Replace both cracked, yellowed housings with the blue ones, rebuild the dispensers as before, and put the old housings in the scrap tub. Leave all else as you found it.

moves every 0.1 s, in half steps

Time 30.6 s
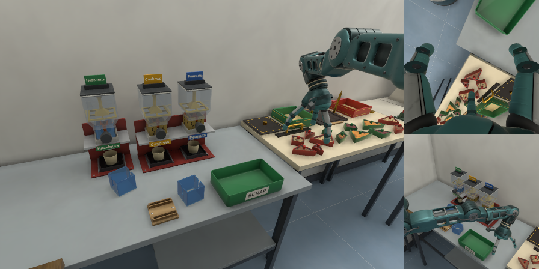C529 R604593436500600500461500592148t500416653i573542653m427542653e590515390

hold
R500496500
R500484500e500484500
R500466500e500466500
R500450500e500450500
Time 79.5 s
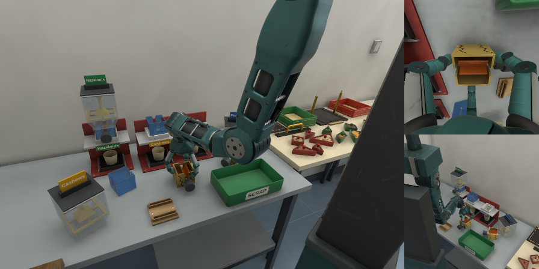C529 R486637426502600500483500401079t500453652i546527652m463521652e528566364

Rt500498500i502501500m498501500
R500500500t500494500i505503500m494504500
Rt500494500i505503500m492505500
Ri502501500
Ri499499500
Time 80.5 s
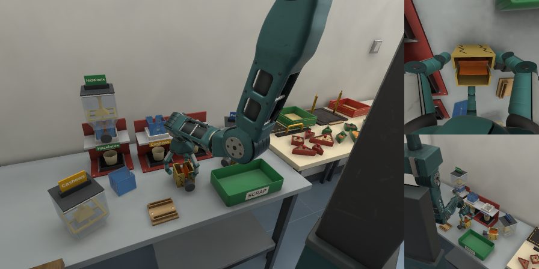C529 R486637426502600499483500401090t500446652i547527652m454526652e528566364

R500462500501498502500t500497500i502501500m497502500
R489460496501494502500t500494500i505503500m494503500
R475468492500488500500
R452474488499476498500
R435480483498468501500
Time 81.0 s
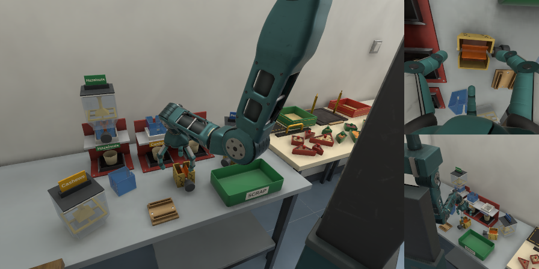C529 R481629425502600500492500400102t500440652i551530652m449530652e528566363

R427486476498462501500
R427488476498460501500
R429488475500458500500
R430490474500460503500
R431492471500460503500
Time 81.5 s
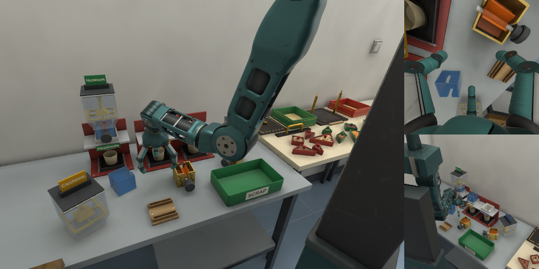C529 R461625418501600500530500405103t500440652i552530652m448530652e522565365

R429494472498460501500
R423496477500458503500
R417500482500460503500
R409502489500462503500
R403500494500464503500
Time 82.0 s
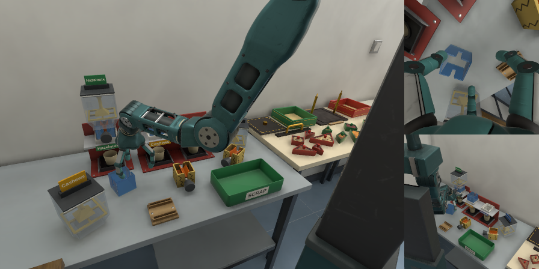C529 R440625413500600500562500422103t500440652i552530652m448530652e511561368

R419500498500472503500
R440500499501482502500
R469500499500492500500
hold
hold
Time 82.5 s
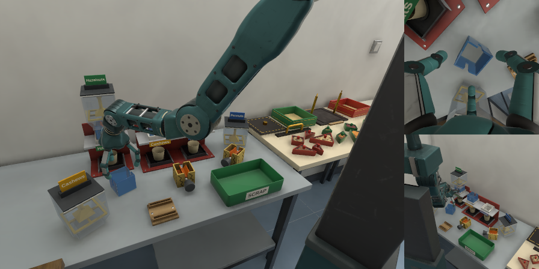C529 R429625412500600500571500429103t500440652i552530652m448530652e500555372

hold
hold
hold
R501514502500502500500
R503528500500504500500t500504500i497498500m503498500
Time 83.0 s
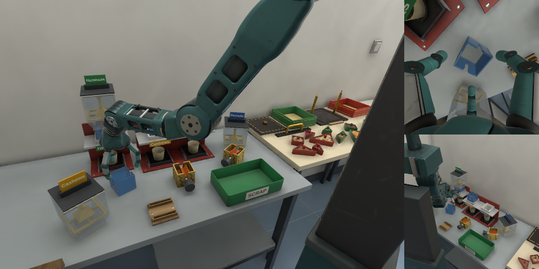C529 R429627413500600500570500428103t500440652i552530652m448530652e500555372

R503542500t500506500i495497500m505497500
R502546499
R500540500i496498500m505497500
R500528500t500498500i499499500m501499500
R498514501t500499500i496498500m503498500
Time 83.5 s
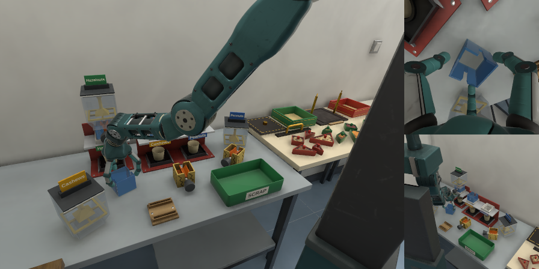C529 R429636413500600500569500428092t500445652i547527652m454527652e497553374

Rt500501500i500500501m499500500
Ri501500500
Rt500503500i498499500m503499500
Rt500507500i492495499m508495500
Rt500512500i490494500m511494501
Rt500501500i499500500m501499500
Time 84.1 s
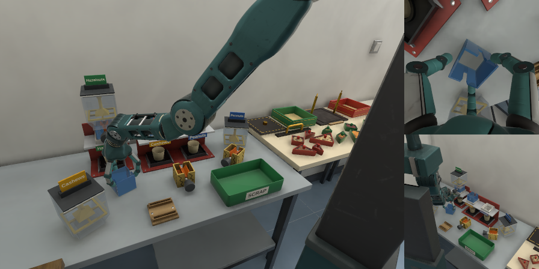C529 R429636413500600500569500428081t500452652i543525652m458524652e497553374

Rt500501500i495497500m505497500
Rt500504499i488493498m512493498
Rt500512498i481489496m519489496
hold
Ri481489496
hold
Rm518490496
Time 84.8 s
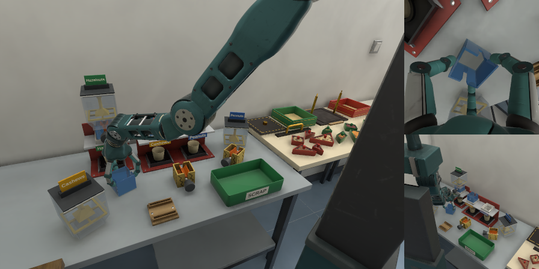C529 R429636413500600500569500428075t500458652i542524652m459524652e497553374

R500490500
R500480500
R500472500i481490496
R500472500i481490496
R500480500i481490496m519490496
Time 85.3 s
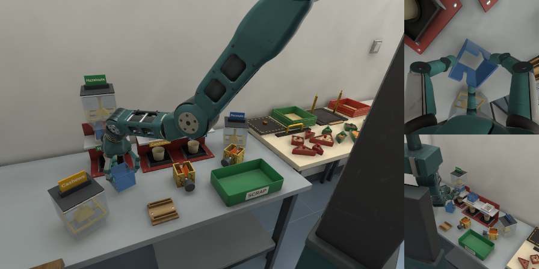C529 R429631413500600500569500428075t500458652i542524652m459524652e499555373

Ri481490496m519490496
R500498500i481490496m519490496
Ri481490496m519490496
R502496499500502500500i481490496m519490496
R511484501500506500500i481490496m519490496
R524468504500510500500i481490496m519490496
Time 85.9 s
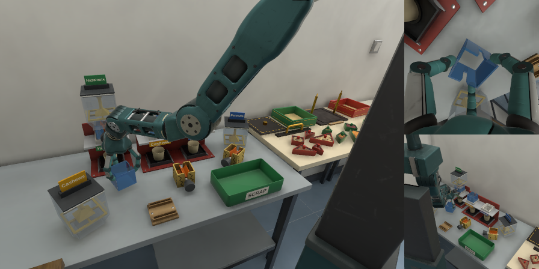C529 R431629413500600500567500426075t500458652i542524652m459524652e500556372

R543446509500520500500i481490496m519491496
R560434514500530500500i481490496m519491496
R566430519500536500500i481491496m519491496
R566436521500540500500i481491496m519491496
R563444524499540498500i481491496m519491496
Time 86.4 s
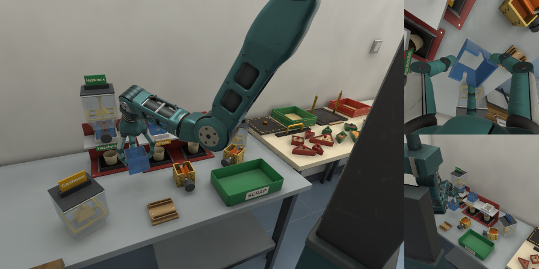C529 R444614416499600500547501412075t500458652i542524652m459524652e511561369

R557450526499540498500i481491496m519491496
R553452527499540498500i481491496m519491496
R551456528499540498500i481491496m519491496
R549460530500540497500i481491496m519491496
R546464532500540497500i480491496m519491496
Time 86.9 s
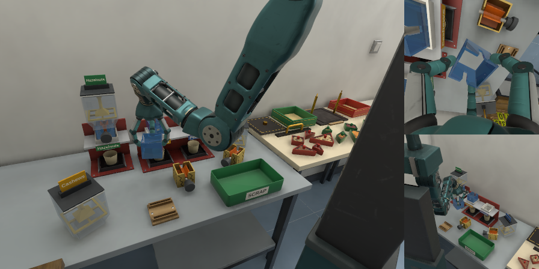C529 R459601424500600500509500400075t500458652i542524652m459524652e514562370

R545466533500540500500i480491496m519491496
R543470537500540500500i480491496m519491496
R541472539499538498500i480491496m519491496
R540474540499538498500i480491496m519492496
R541478541500540497500i480491496m519492496
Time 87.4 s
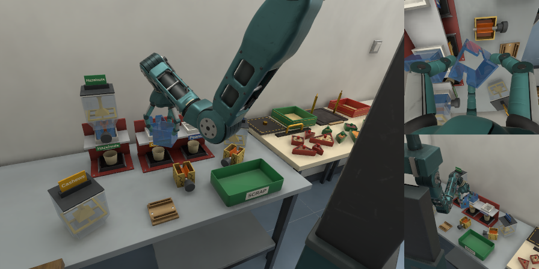C529 R470594434499600500474499403075t500458652i542524652m459524652e513560376

R541480544502540499500i480492496m520492496
R538482547500538500500i480492496m520492496
R537484550500538500500i480492496m520492496
R537488552499540498500i480492496m520492496
R537490555500540497500i480492496m520492496
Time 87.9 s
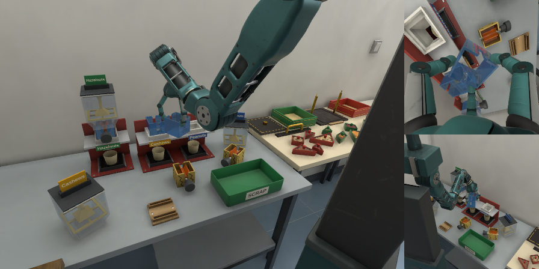C529 R480590447500600499442499419075t500458652i542524652m459524652e511556385

R534492562502540499500i480492496m520492496
R534496565500540500500i480492496m520492496
R535502569500538500500i480492496m520492496
R536506574502538499500i480492496m520492496
R535512579502538499500i480492496m520492496
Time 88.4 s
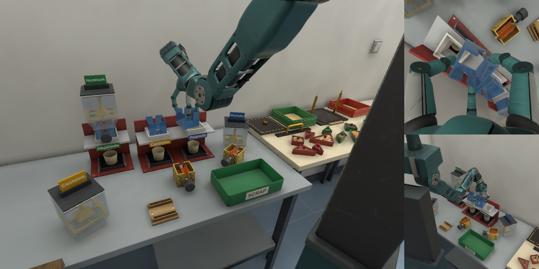C529 R489591464500600500417500444075t500458652i542524652m459524652e509548398

R532516582500536500500i480492496m520492496
R524522565500528500500i480492496m520492496
R515522544502518499500i480492496m520493496
R508516519i480492496m520493496
R502504506i480493496m520493496
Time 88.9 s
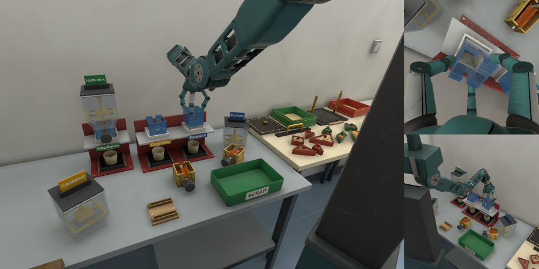C529 R494595477500600500409500459075t500458652i542524652m459524652e508537411

R502500499501500502500i480493496m520493496
Ri480493496m520493496
R500500500500500500500i479493496m520493496
Ri479493496m520493496
Ri479493496m520493496
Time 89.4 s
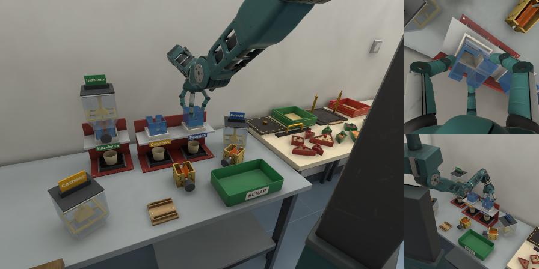C529 R494595477500600500409500459075t500458652i542524652m459524652e508537411

R499500498t500505499i479493496m520493496
R500508497i479493496m520493496
R502516499i479493496m520493496
R502520499i479493496m521493496
R500518500i479493496m521493496
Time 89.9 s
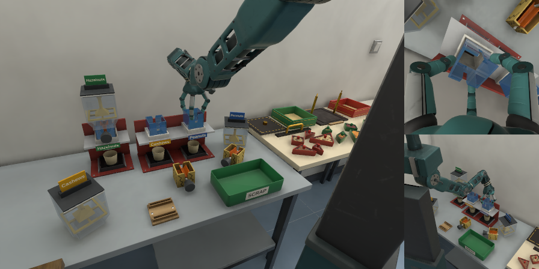C529 R494598477500600500409500459075t500458652i542524652m459524652e508537411

R500518497i479493496m521493496
R500516497i479493496m521493496
Ri479493496m521493496
Ri479493496m521493496
Ri479493496m521493496
Ri479493496m521493496
Ri479493496m521493496
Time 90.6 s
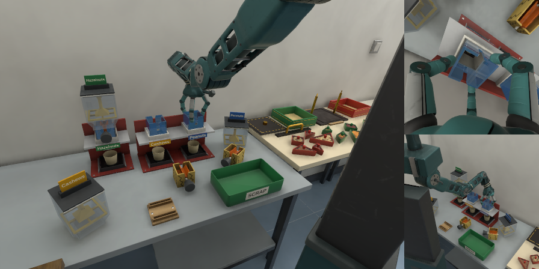C529 R494601476500600500409500459077t500457652i543525653m458524652e508537411

Ri479493496m521493496
Rt500504499i484495497m516495497
Rt500501500i494498500m505498500
Rt500499500i501500500m499500500
Rt500499500i501501500
R500504500t500498500i501501500m499501500
Rt500497500i502501500m498501500
Rt500492500i505503500m495503500
Rt500492501i505503500m494504501
Rt500493501i503501500m493504501
Ri499499500
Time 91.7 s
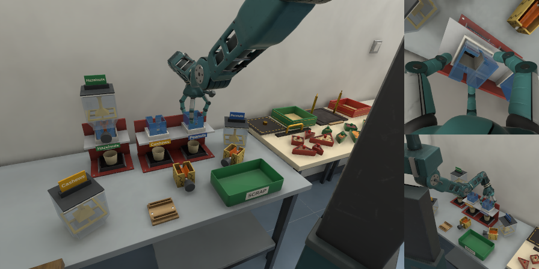C529 R494601476500600500409500459090t500448652i548528653m455526652e509538411

R499500498t500497500i499500500m492504500
R497484500t500495500i502501500m490506500
R499466498t500496500
R498458488499498498500m499501500
R501464469499496498500t500503500i497498500
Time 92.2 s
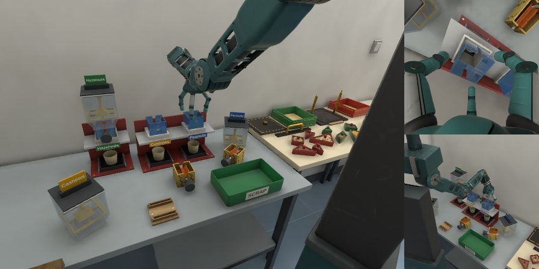C529 R494596475500600500409500459102t500443653i549528653m445532653e509539410

R501476438500492500500t500509500i492495500m508495500
R501490409500488500500t500511500i490494500m510494500
R500508392500486500500t500511500i490494500m510494500
R501524389499484498500t500511500i490494500m510494500
R499542393499482498500t500511500i490494500m510494500
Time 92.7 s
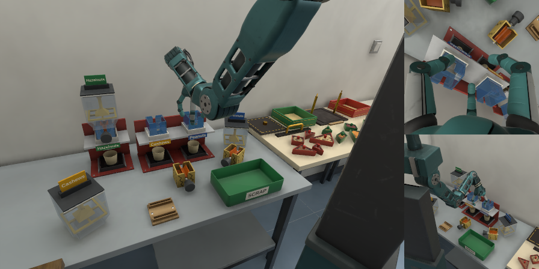C529 R494594453501600501414501450074t500457653i537522653m457525653e514554391

R497556400497482500500t500505500i495497500m510494500
R497568407498480501500m503498500
R497574413498480501500t500506499i493496499m505497499
R498578414500480500500t500502500i498499500m502499500
R499578416500480500500m505497500
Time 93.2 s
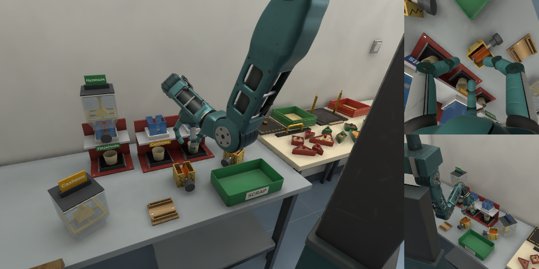C529 R494610431501600500423500437056t500465652i530517652m466520652e524564370

R498570414500478500500i502501500
R498560414498478501500
R499544429498482501500
R501528450498486501500
R500512474500492500500
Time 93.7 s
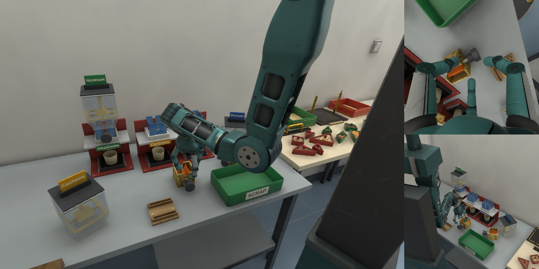C529 R493625410501600500436500423054t500465653i531518652m470518653e534567357

hold
hold
hold
hold
hold
hold
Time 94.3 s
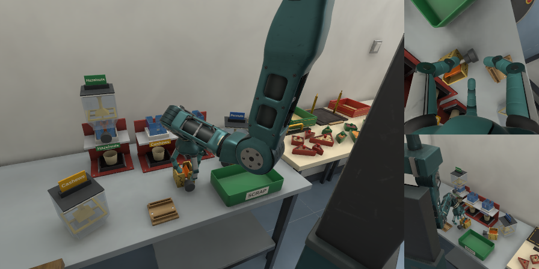C529 R493626409501600500437500422054t500465653i531518652m470518653e535567356

R500512500
R498526501500502503500
R498542501
R500552500t500503500i498499500m503499500
R500554500t500505500i496498500m504497500
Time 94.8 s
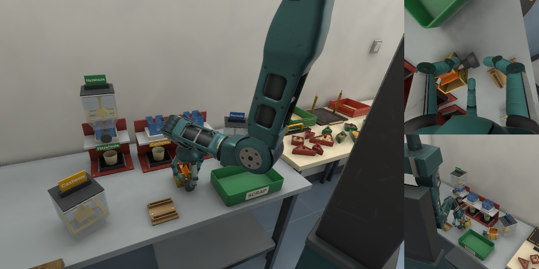C529 R493635409500600500436500423051t500466653i530517652m471517653e535567357

R500548500t500505500
R500538500t500503499i496498499m504498499
R500526500t500509497i488493496m512493496
R500514500t500501500i499499500m501500500
Rt500498501
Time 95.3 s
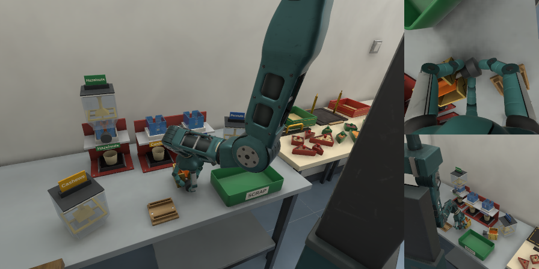C529 R493642409500600500436500423035t500473651i522513651m478513651e533567358

Rm494503502
Rt500502501i499500501m501499501
Rt500509500i493496500m507496500
Rt500512500i490494500m510494500
Rt500506500i495497500m505497500
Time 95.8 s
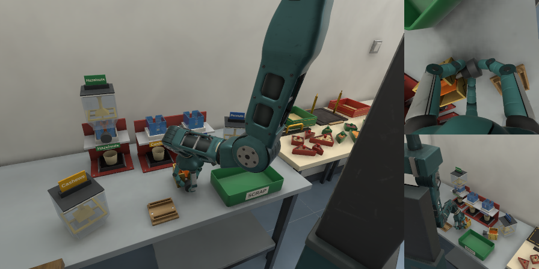C529 R493642409500600500436500423029t500478653i519511653m480512653e533567358

Rt500505497i495497497m507496496
Rt500510494i488493492m514492491
R500500500t500513493i485492491m517490490
R500490500i487492493m515491492
R500478500i488493494
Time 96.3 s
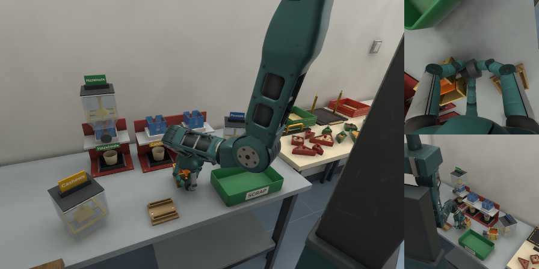C529 R493641409500600500436500423026t500478652i518510651m481511651e533567358

R500464500
R500450500
R500440500t500513494i487492494m516490492
R500438500t500515493i485491492m518489490
R500444500t500517491i483490490m520488488
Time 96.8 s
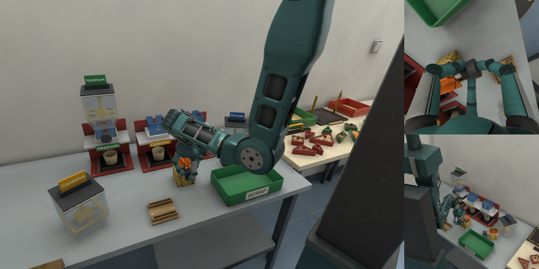C529 R493628409499600500436500423026t500478652i517510651m481511651e535567356

R500458500i482489489m521487487
R500476500m521487488
Ri482490490m521487488
hold
hold
R502486509
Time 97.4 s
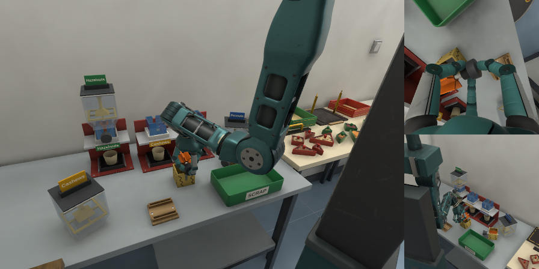C529 R493623409500600500436500423025t500479651i517510650m481511651e535567356

R502470519500502500500m521486488
R505448535m521486488
R508434548502502499500m521486488
R511422558m521486488
R510418561500498500500m521486488
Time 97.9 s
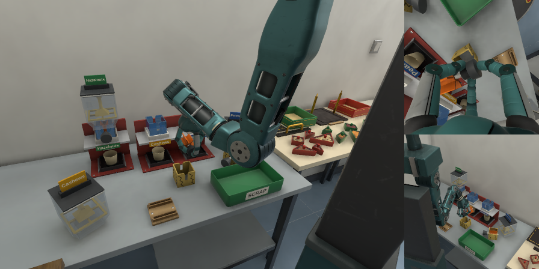C529 R495608420500600500435500424025t500479651i517510650m481511651e531566361

R509414559501496502500i483490491m521486488
R509414559503494500500m521486488
R510420564503492500500m520486488
R512430572503492500500t500517491m520486487
R512448585m520486487
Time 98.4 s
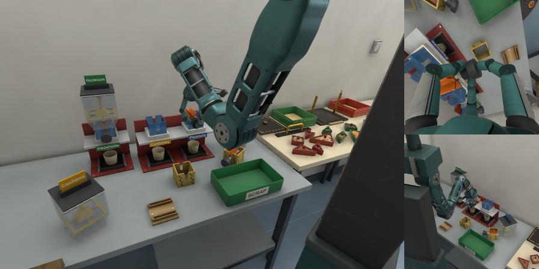C529 R498588437499600501440500420025t500479651i517510650m481511651e523563374

R514468594502498499500m520486487
R512490595503498500500m520486488
R513506590m520485488
R510514567m520485488
R507516543m520485488
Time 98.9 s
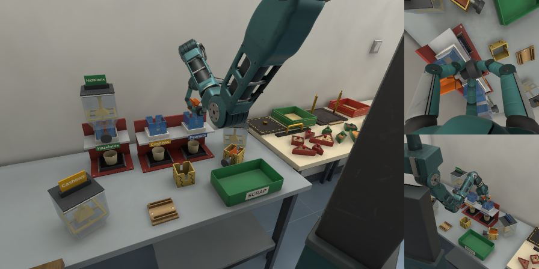C529 R501587458499600502441501420025t500479651i517510650m481511651e519557389

R502512519m520485488
Rm520485488
Rm520485488
R499500498m520485488
Rm520485487
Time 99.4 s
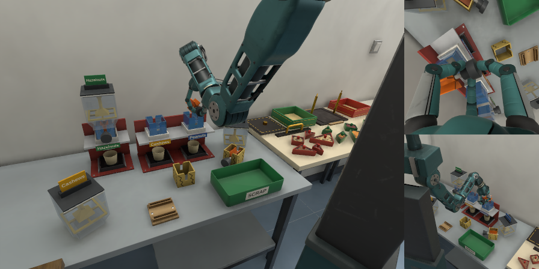C529 R501588460499600502441501420025t500479651i517510650m481511651e519556390

R500502500m520485487
R500512500m520485487
R500524500m520485487
R502530499m520484487
R500530500m520484487
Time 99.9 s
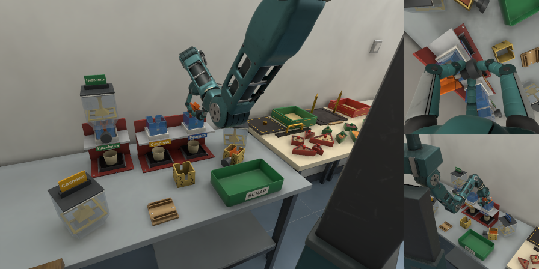C529 R501593460499600502441501420025t500479651i517510650m481511651e520557389

R500530500m520484487
R500530500i484490491m520484487
R500530500i484490491m520484487
R500530500i484489491m520484487
R500530500i484489491m520484487
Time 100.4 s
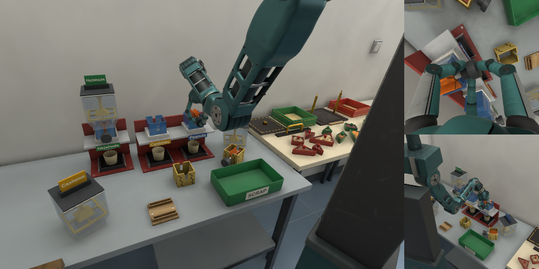C529 R501601460499600502441501420025t500479651i517510650m481511651e521558388

R502530499i484489491m520484487
R500530500i484489491m520484487
R500526500i484489491m519484487
R500516500i484490491m519484487
Ri484490491m520484487
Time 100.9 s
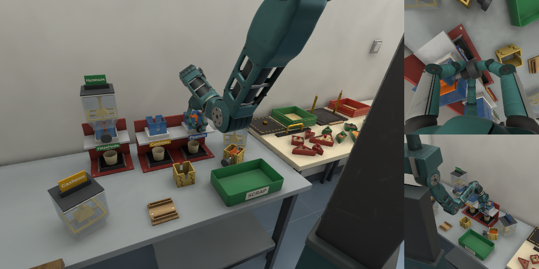C529 R501607460499600503441501420025t500479651i517510650m481511651e521559387

Ri484490491m519484487
Ri484490491m519484487
Rt499518491i484490491m519483487
Ri484490491m519483487
Rt500513494i488492494m515488491
Rt500505498i496497498m505495497
Rt500499500i501500500m499500500
Rt500499500
R500502500t500498500i501501500m499501500
Rt500498500i502501500m499501500
